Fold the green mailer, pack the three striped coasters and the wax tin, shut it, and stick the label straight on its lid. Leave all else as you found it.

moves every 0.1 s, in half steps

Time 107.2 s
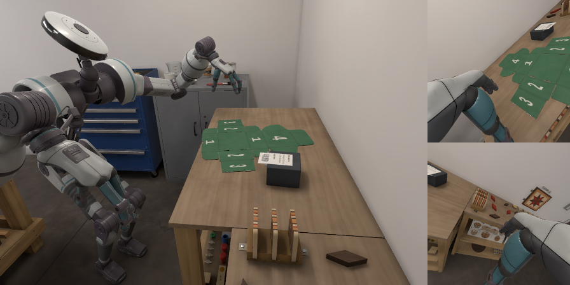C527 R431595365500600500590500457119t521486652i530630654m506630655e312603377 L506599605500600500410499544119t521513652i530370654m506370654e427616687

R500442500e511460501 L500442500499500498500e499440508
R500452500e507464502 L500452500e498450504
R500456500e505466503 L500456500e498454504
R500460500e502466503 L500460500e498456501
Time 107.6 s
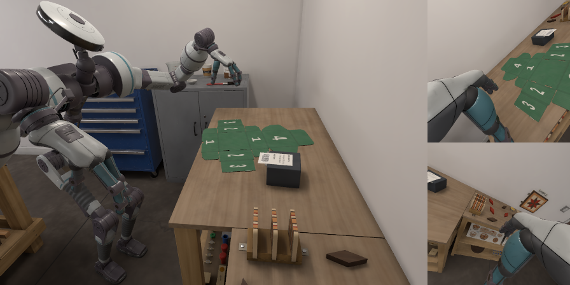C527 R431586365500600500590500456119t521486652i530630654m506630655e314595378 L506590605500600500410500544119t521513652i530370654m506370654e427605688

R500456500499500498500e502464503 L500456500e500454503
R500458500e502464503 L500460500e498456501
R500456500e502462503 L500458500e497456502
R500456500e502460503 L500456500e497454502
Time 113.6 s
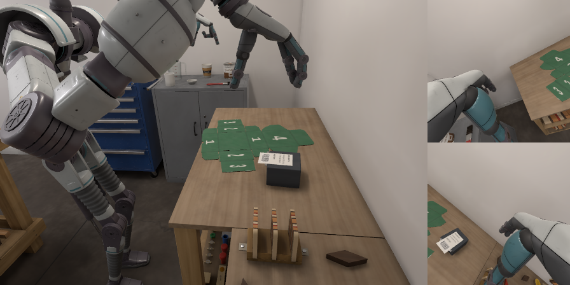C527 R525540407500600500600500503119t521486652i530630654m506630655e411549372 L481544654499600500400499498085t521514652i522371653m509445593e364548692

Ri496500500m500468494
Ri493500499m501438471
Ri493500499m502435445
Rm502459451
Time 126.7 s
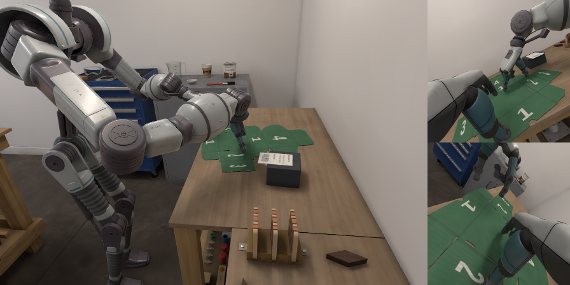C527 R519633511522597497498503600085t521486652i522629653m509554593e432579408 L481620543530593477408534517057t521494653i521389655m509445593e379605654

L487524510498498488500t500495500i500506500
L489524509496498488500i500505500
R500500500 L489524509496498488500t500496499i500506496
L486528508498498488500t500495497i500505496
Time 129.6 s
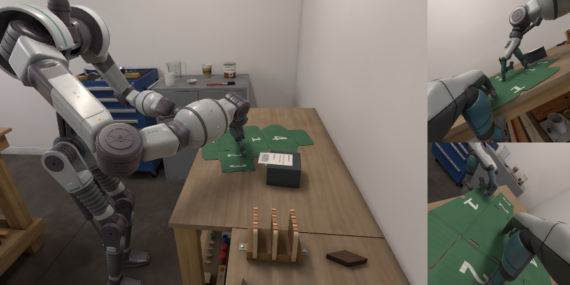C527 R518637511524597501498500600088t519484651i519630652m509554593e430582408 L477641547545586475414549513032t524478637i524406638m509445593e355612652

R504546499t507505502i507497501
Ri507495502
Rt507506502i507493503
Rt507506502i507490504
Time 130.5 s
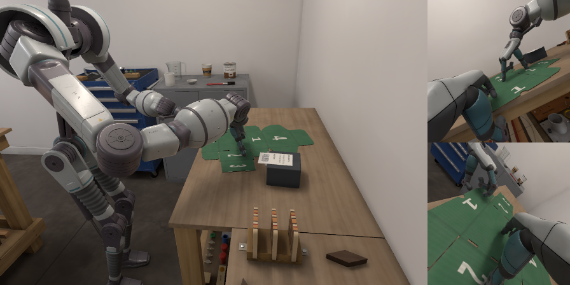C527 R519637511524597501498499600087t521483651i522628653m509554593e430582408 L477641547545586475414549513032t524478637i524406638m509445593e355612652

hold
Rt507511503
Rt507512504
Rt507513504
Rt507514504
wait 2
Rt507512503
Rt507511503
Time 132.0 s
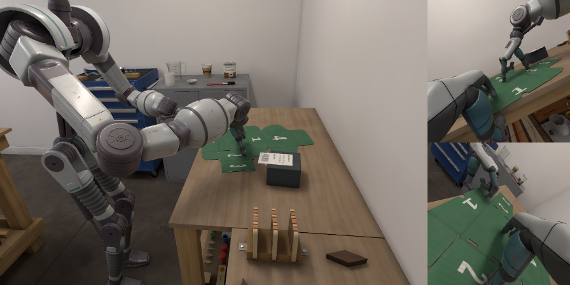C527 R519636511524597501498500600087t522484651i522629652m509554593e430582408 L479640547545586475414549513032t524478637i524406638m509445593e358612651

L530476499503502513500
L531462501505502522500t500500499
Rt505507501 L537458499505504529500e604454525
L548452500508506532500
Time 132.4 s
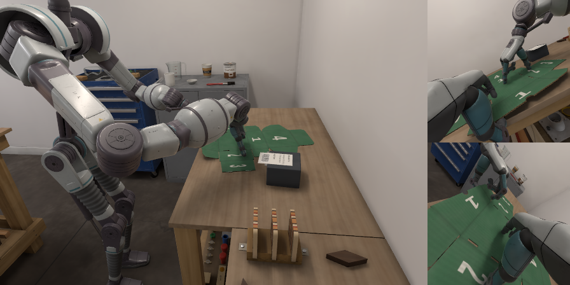C527 R519636511524597501498500600087t521484651i522629652m509554593e430582408 L485634547533591477409537516035t524480637i524406638m509445593e373606655

R500548497 L554456498509506537500t500497498
R500550497t506507501 L557464498509506537500t499497499
L561470500506506531500t499497499
Rt505508502 L563480499503504520500t499497499
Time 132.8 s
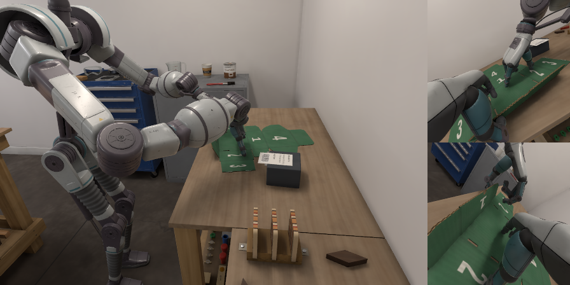C527 R519636511524597501498500600087t522484650i522629652m509554593e430582408 L494626547511598482404515522033t524479637i524406638m509445593e395598654

L564488500
Rt504508502 L564500500501500504500
R500552497 L564510503
L561522503e528496483
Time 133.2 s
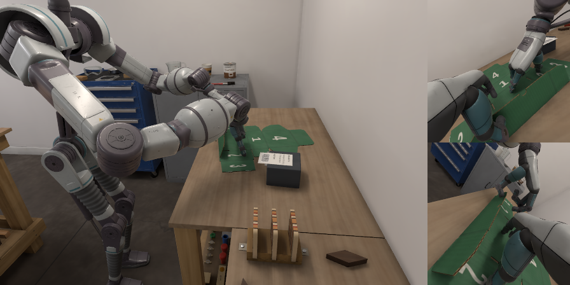C527 R519636511524597501498500600088t522483650i522629653m509554593e430582408 L505625547506598482403510523032t524478636i524406638m509445593e404596649

L555530502
L537524501
L518514501
hold
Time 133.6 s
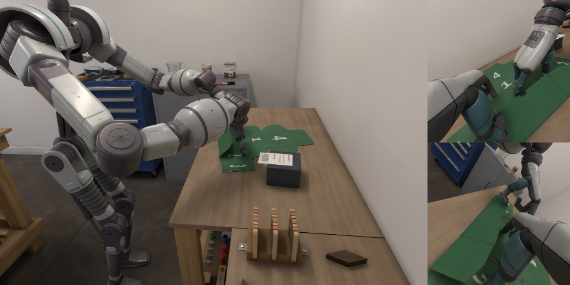C527 R519636511524597501498500600088t521483650i522629653m509554593e430582408 L511628547506598482403510523032t524478636i524406638m509445593e407596647

hold
hold
hold
Lt498497499
hold
hold
hold
hold
Lt498497499
hold
hold
hold
hold
Lt497496499
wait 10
L511512501
L514516502
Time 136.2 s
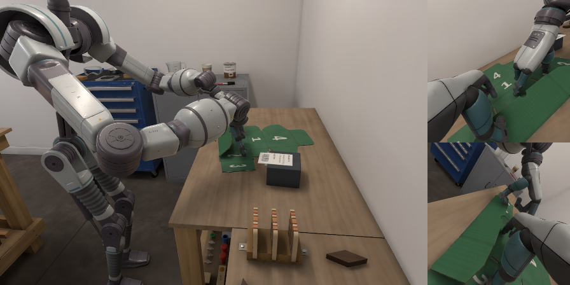C527 R519636511524597501498500600087t521483650i522629653m509554593e430582408 L512628547506598482403510522032t524478636i524406638m509445593e407596647

L520520502
L524522501
L525524503t497495499
hold
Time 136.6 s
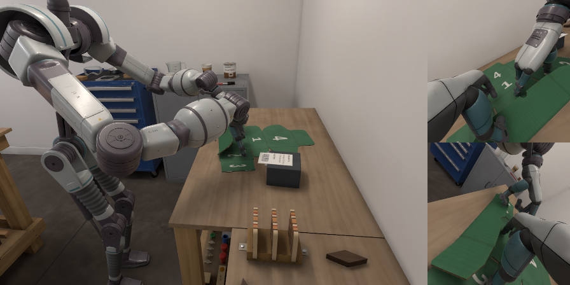C527 R519636511524597500499500600087t521483650i521629652m509554593e430582408 L513628547506598482403510523033t524479636i524406638m509445593e408596646

R500552497 L517520502
hold
hold
L493498501t497494499
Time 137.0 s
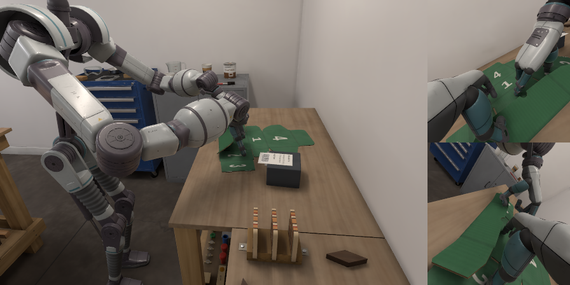C527 R519636511524597500499500600087t521484650i521629652m509554593e430582408 L513629547506598483403509523033t524479636i524406638m509445593e408596646

L470480501t497494500
Ri507483505 L449476500
L440480499500502500500
L452474497502512499500
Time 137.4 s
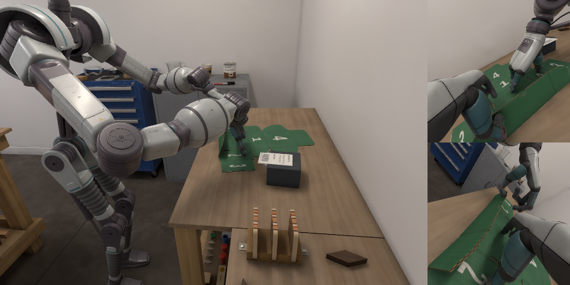C527 R519636511524597500499500600087t522484650i521629653m509554593e430582408 L504624547507598483403511523028t521474636i524406638m509445593e403596650

L478462497505524496500t501501500
L504456502508532497500t501502500
Ri507484504 L523462507508536497500t502503500
R499552496 L542478518509538495500t502503500
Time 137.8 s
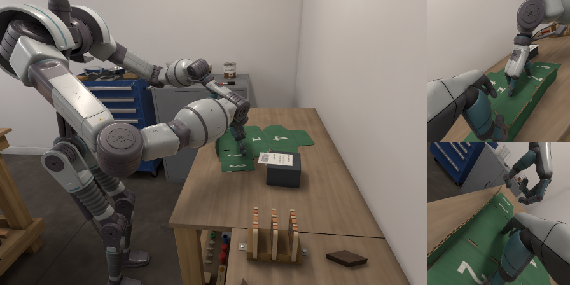C527 R519636511524597500499500600087t522484650i521629653m509554593e430582408 L503614548507599486412513545030t523476636i524406638m509445593e406588655

L555496528509540495500t501503500
L561506531508540497500
L565508533508538497500
L565512530509538495500
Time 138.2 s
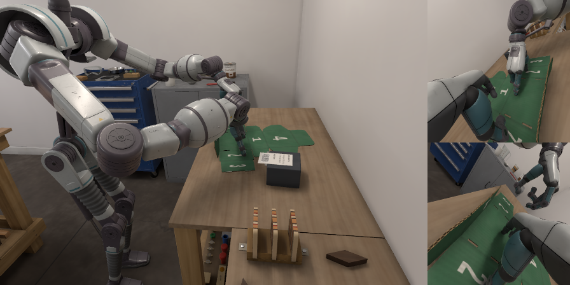C527 R519636511524597500499500600087t522484650i521629653m509554593e430582408 L514614554508599491429512569032t524478636i524406638m509445593e412580657

L564516529508538494500
Ri507484505 L565524527508538494500
L565534527507536492500
L567542523507536492500
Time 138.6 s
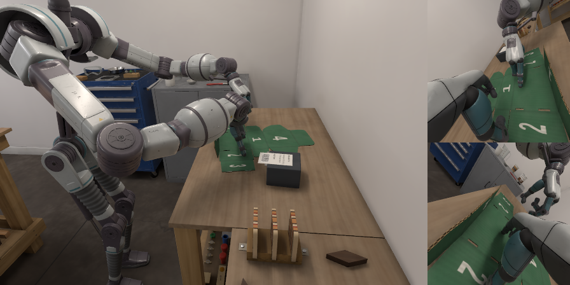C527 R519636511524597500499500600087t522484650i521629653m509554593e430582408 L526618560511599493450511586032t524478636i524406638m509445593e419576654

L569550522507536489500
Ri508484504 L567558520507536489500
L561566518505534491500
L543570512505522493500e523512464
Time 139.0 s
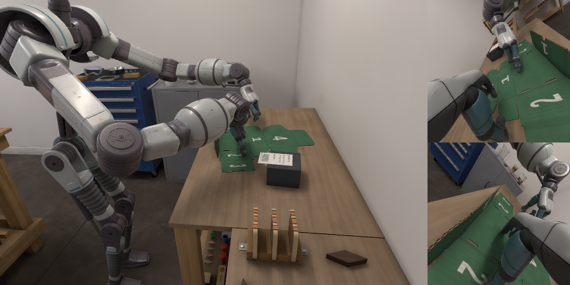C527 R519636511524597500499500600087t522484650i522629653m509554593e430582408 L539629563517598493474511596032t524478636i524406638m509445593e427578645

L522570505503510498500e508516478
L508550504502502499500e498512491
hold
hold
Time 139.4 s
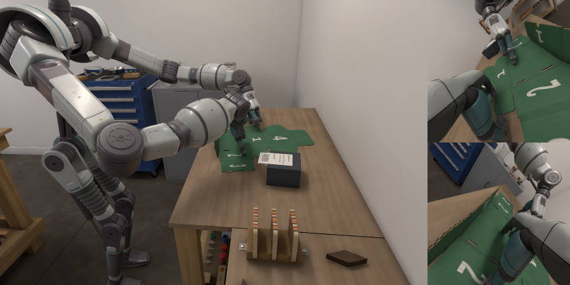C527 R519636511524597500499500600087t522484650i522629653m509554593e430582408 L540637564518598494476511597032t524478636i524406638m509445593e428580642

R498552497
L504510499
Ri506484504
L507508499
L510510500
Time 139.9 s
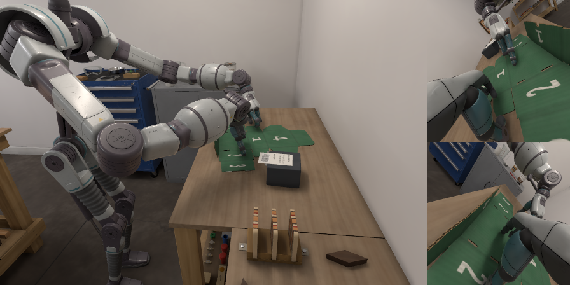C527 R519636511524597500499500600087t522484650i522629653m509554593e430582408 L540637564518598494476510597032t524478636i524406638m509445593e428580642

L510512500
hold
hold
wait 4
L506510501
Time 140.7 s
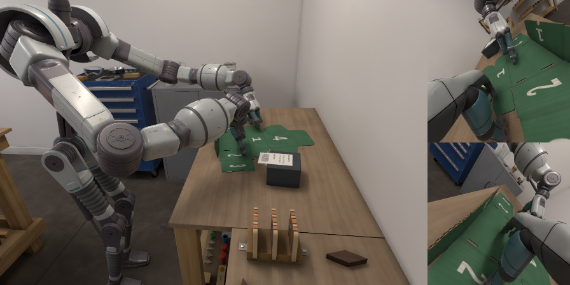C527 R519636511524597500499500600087t522484650i522629653m509554593e430582408 L540637564518598494476510597032t524478636i524406638m509445593e428580641

L506514501
L507518499
L507518499
Ri506483505 L506506501
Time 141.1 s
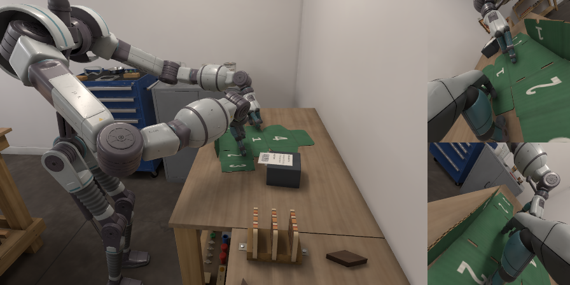C527 R519636511524597500499500600087t522484650i522629653m509554593e430582408 L541639564518598494476510596032t524478635i524406638m509445593e428580641

L504504499
Lt500501501
Ri506484504
L506506501
hold
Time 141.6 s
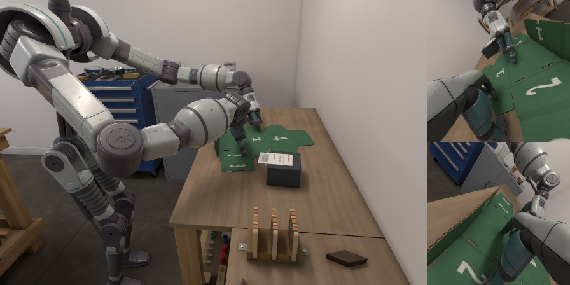C527 R519636511524597500499500600087t522484650i522629653m509554593e430582408 L540638564518598494476510597032t524478636i524406638m509445593e428580641

hold
L505508491
Ri505484504 L505508478
L506508475
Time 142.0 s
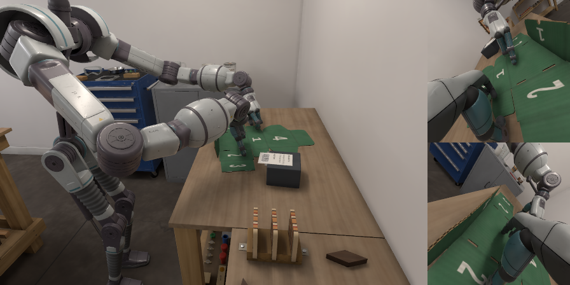C527 R519636511524597500499500600087t522484650i522629653m509554593e430582408 L540638561518598494476510597033t523478636i524406638m509445593e429581640

L506508482t501500500
L507508489
Lt501498499
L506510495t501497499
Rt504509502i506484504 L505510493
Lt501496498
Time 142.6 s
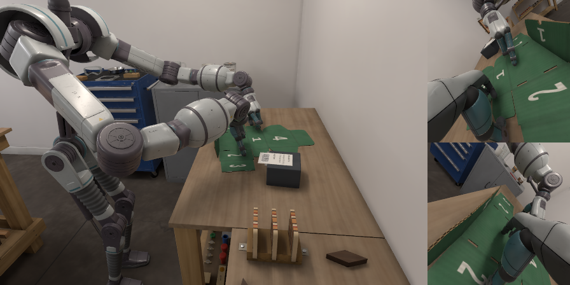C527 R519636512524597500499500600087t522483650i521628653m509554593e430582408 L540638561518598494476510597034t523480637i524406638m509445593e429581639

hold
Lt502496498
Ri507484504 Lt502495498
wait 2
Ri507484505 L507498489498500501500t502495498
L506486488498502501500
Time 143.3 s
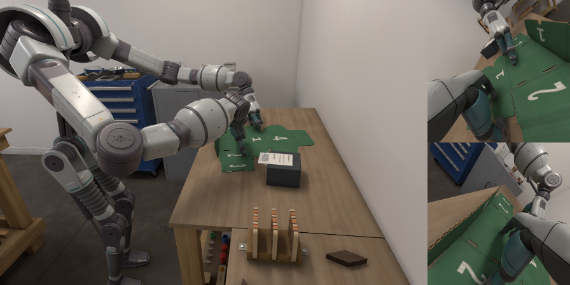C527 R519636512524597500499500600087t522483650i521628653m509554593e430582408 L540638561518598494477510597033t523479637i524406638m509445593e429581639

L505472481
L506464472t502494497
L506464462
L504470453
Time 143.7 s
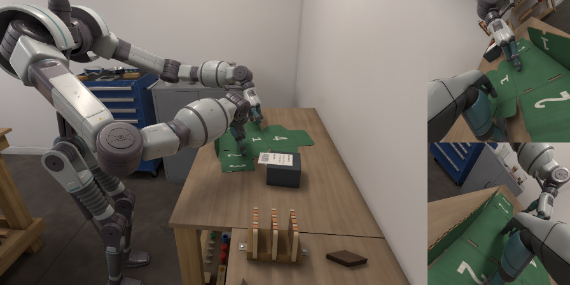C527 R519636511524597500499500600087t522483650i522628653m509554593e430582408 L540630558518598494477510597033t524479636i524406638m509445593e431578640

L503484446500502503500t502493497
L506492447498506504500
L505504445496512508500t502498500
L505510448497516510500t501500502
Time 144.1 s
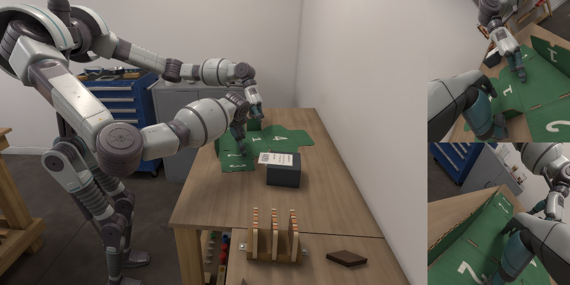C527 R519636511524597500499500600087t521484650i521629653m509554593e430582408 L540625549516599494481510598028t525474633i524406638m509445593e435577634

L505508452499518508500t500501502
R499550496 L504516453500518510500t500501502
L504528456504518512500t499501502
R499550496 L504536461506516511500t499502502e532490447
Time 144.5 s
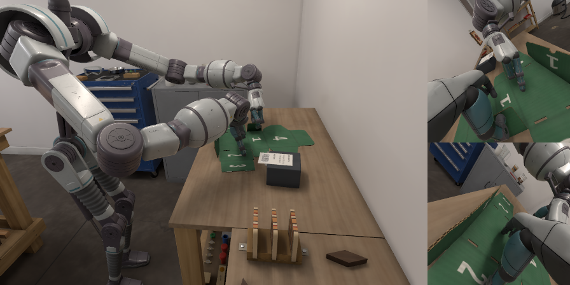C527 R519636511524597500499500600087t522484650i522628653m509554593e430582408 L539628538507599492494508599030t525476636i524406638m509445593e442576624

L504542466505512506500e522494457
L504544473504506505500t499502500e512504467
L505532483
hold
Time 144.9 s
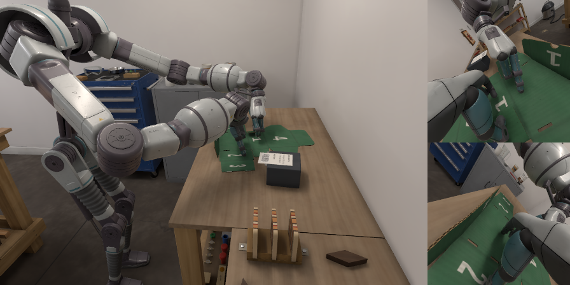C527 R519636511524597500499500600087t522484650i522629653m509554593e430582408 L539635533503600495500505600032t523478636i524406638m509445593e445576616

L506506501
hold
hold
hold
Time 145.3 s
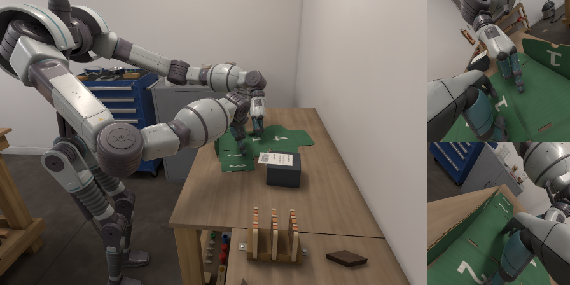C527 R519636511524597500499500600087t522484650i522629653m509554593e430582408 L539634533504600495500505600032t523478636i524406638m509445593e445576617

L509504508500500500500t501496497i501504497
L508502517502500499500t500497499i500503499
L509498521t501492498i501508498m500500497
L509500521t500491498i501509498m500501496
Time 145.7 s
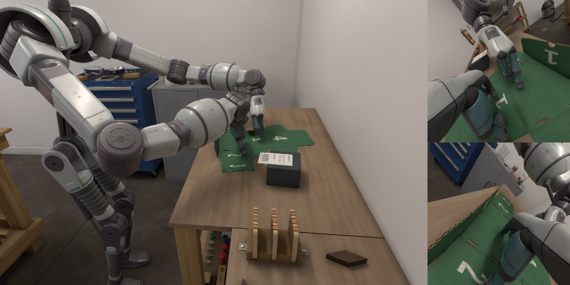C527 R519636511524597500499500600087t522484650i522629653m509554593e430582408 L539633536505600495500505600024t524473634i525411636m509445591e445576618

L510500523503500500500t501486495i502513494
L509500524t501488495i502511495m500500496
L512500528t501492497i501507498m500500496
L519502536500500500500t500498500i500501501m500500496
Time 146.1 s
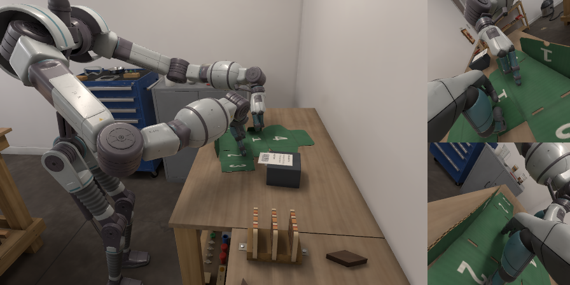C527 R519636511524597500499500600087t522484650i522629653m509554593e430582408 L541632542505600497500503600004t525459630i527424631m509446586e444575621

Ri506484504 L521502539t499502502i499498503m500500496
L520504541500498500500t499502502i499499502
L517510538504492499500t500499501i500501501m500499500
L515514534507486499500t500496500i500504500m500500501
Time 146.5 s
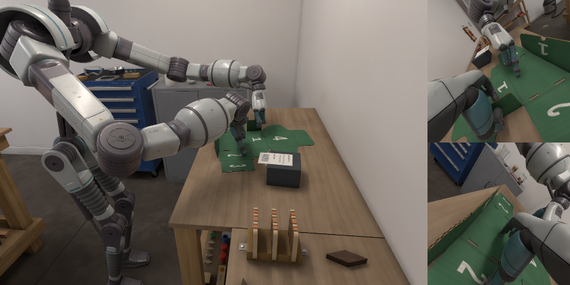C527 R519636511524597500499500600087t522484650i522629653m509554593e430582408 L543632550506600498496502600006t524461632i527423633m509445583e444574623

L511512520506488498500t501495499i501505499m500500502
Lt500499502i500500502m500500509
Lt500498502i500501502
Li500502502m500500507
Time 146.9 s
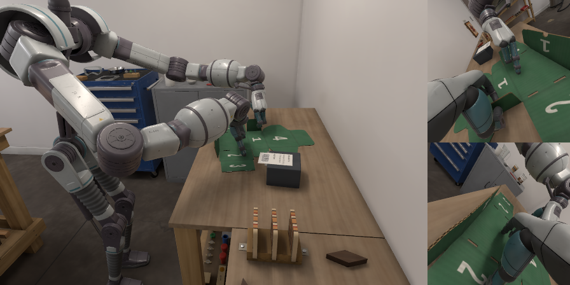C527 R519636511524597500499500600087t522484650i522629653m509554593e430582408 L544632551507600501492500600002t525458633i527425635m509446591e443574625

Lt499497501i500504501
Lt499496500i500505500
Lt500496500i501505500
Lt500496500i501505500
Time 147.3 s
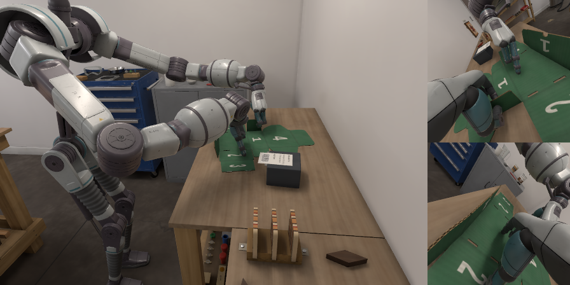C527 R519636511524597500499500600087t522484650i522629653m509554593e430582408 L544632551508600501492500600000t524454634i527431636m509446593e443574625

Lt500496500i501505500
Lt500499499i500502499
Ri505483504 Lt501493495i501507495m500500497
Lt502487491i502512491m500501496
Lt502485491i503514491
